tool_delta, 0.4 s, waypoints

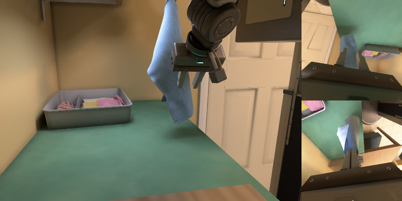R 67 -125 757, 6 95 -30, 98 0 18, 2. L 98 92 574, -8 72 69, -100 -2 -8, 30. Base. Camera 301, 0 24 97, 100 0 0

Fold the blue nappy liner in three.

R500500500500500500499 L500500500 B500500500
